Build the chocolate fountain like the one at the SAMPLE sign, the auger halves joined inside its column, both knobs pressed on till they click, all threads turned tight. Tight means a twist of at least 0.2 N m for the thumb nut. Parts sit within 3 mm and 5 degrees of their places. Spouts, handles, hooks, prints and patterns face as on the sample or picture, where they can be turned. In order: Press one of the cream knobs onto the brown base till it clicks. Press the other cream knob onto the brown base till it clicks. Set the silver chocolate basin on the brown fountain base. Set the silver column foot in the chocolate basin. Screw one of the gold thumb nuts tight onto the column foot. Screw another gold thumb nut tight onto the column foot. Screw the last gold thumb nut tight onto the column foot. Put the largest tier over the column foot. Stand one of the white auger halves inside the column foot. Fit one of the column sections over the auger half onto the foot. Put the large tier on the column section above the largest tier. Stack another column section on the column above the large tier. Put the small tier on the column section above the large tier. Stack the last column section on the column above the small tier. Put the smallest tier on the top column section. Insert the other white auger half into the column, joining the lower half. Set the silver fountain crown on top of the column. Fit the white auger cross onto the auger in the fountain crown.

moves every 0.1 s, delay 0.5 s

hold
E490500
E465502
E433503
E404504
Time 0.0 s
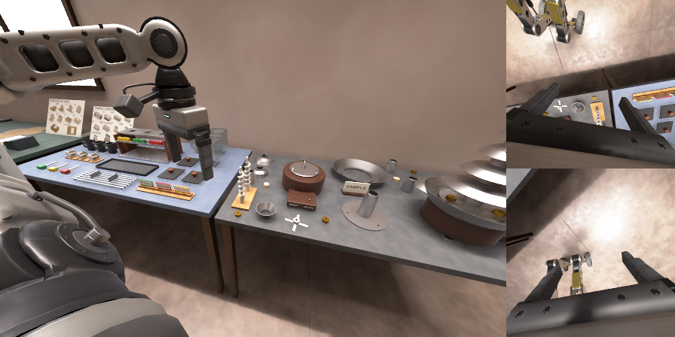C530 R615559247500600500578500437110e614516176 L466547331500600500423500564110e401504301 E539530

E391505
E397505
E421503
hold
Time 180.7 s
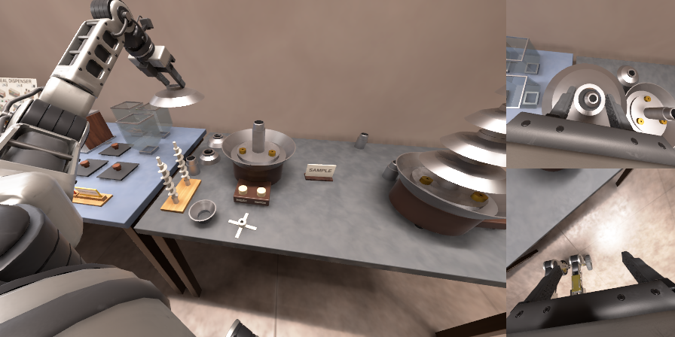C538 R611556264500600500586500448110e620513193 L437534411520576562595500469055e410534321 E531538

L550499487
L550499487
L550500488
L550501488
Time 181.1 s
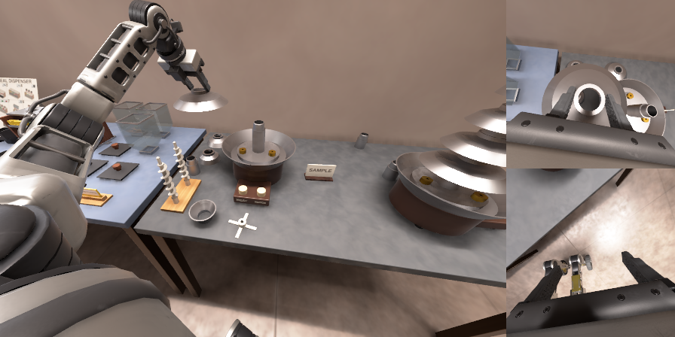C538 R611556264500600500586500448110e620513193 L463535405520577561595500469055e417536325 E531538

L549506488
L545512489500500500500
L530519492
L516521496
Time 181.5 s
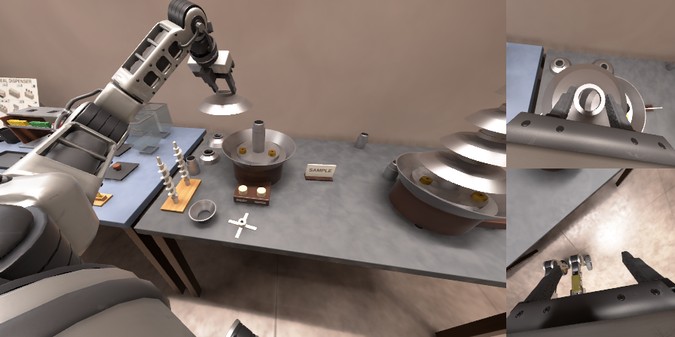C538 R611556264500600500586500449110e620513193 L482535400520577561595500469055e428536330 E531538

L505513499
hold
L500499499
hold
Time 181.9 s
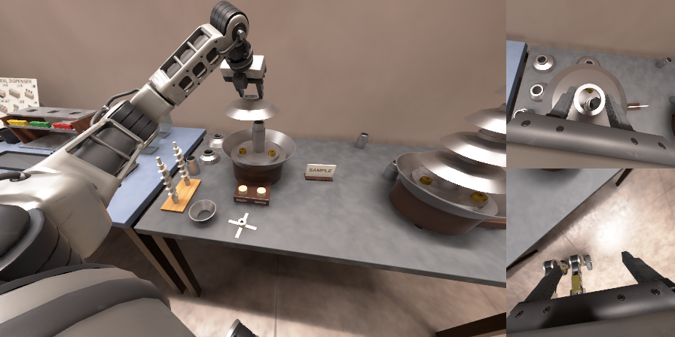C538 R611556264500600500586500449110e620513193 L503540395519577561595500469055e439538333 E531538

hold
hold
hold
L500498501
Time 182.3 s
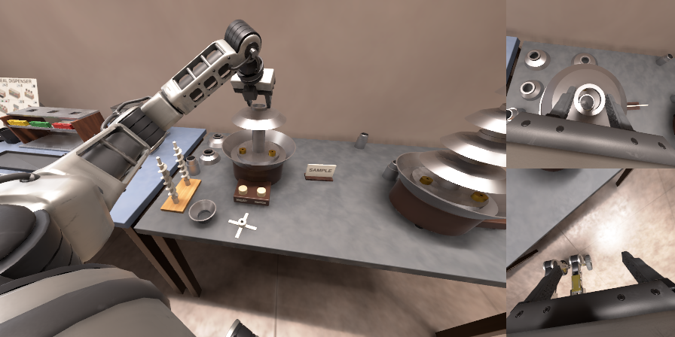C538 R611556264500600500586500448110e620513193 L505545395519577561595500469055e439540333 E531538

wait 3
L500511499
L500523498
L500527499500500501500
L499523500
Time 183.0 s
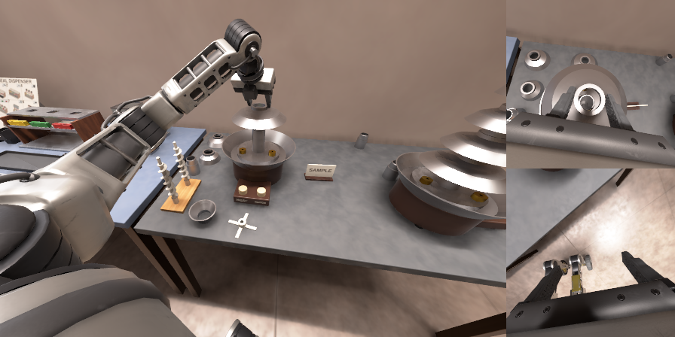C538 R611556264500600500586500448110e620513193 L505544395520577561595500469055e440540333 E531538

L500517499
L500511499
L500509500
L500508500
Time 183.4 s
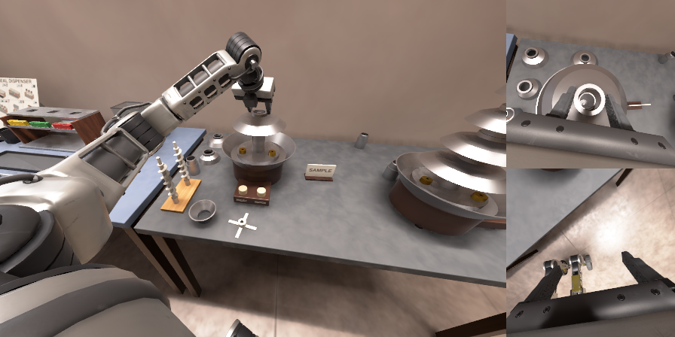C538 R611556264500600500586500448110e620513193 L505554395519577561595501469055e437543332 E531538

L500509500
L500508500
L499504500
hold
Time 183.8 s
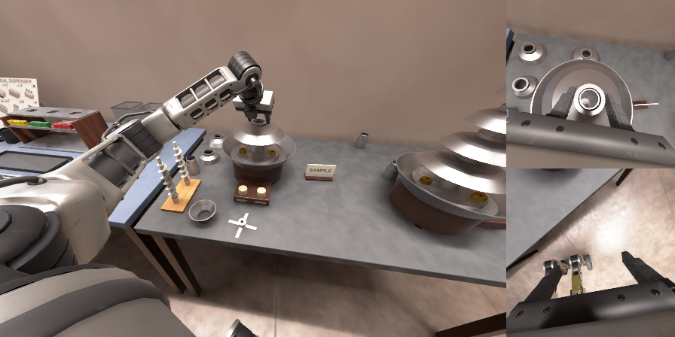C538 R611556264500600500586500448110e620513193 L505559395519577561595501469055e436546331 E531538

L500501499499500500500
hold
L500502500499500500520
hold
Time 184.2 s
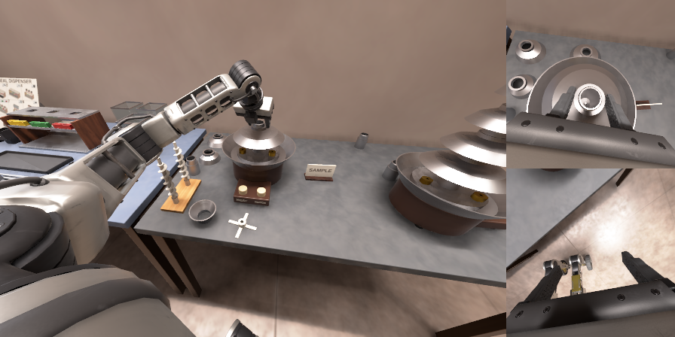C538 R611556264500600500586500448110e620513193 L505562395519577561595501469055e435547331 E531538

L500501500500500500500
L500500500
hold
hold
hold
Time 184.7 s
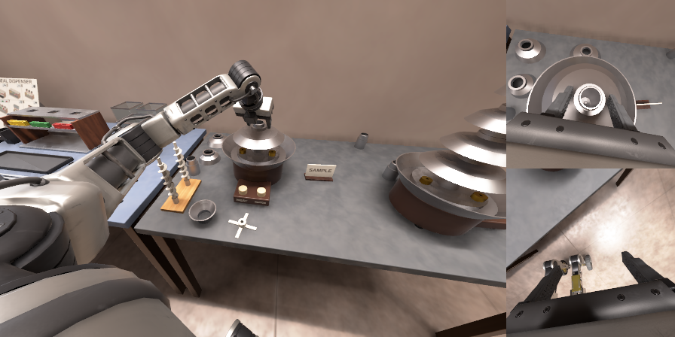C538 R611556264500600500586500449110e620513193 L505562394519577560595500469075e435547331 E531538

L500488500
L500476500500499500500
L498468499501498500500
L492467498501495500470
L477475493502490499500
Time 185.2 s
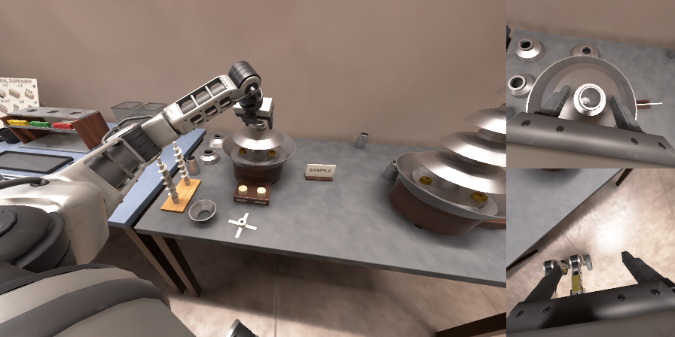C538 R611556264500600500586500448110e620513193 L505562395519577561595500469075e435548331 E531538

L462488488503485499500
L453500486504484500500
L451506485504485500500
L450509483503486500500
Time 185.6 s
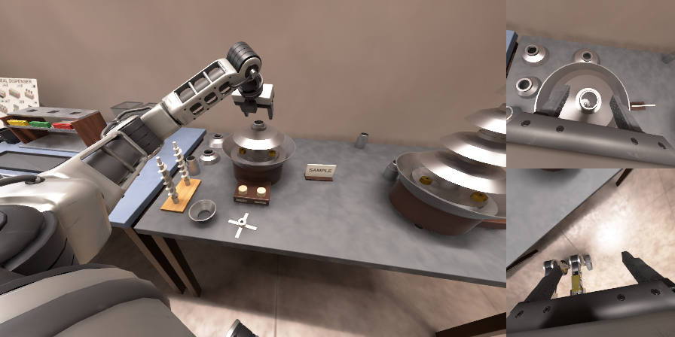C538 R611556264500600500586500448110e620513193 L502548394516576563597500475051e437542332 E531538

L450508482503486500500
L450506482503486500500
L450505481502486500500
L450503480502486501500
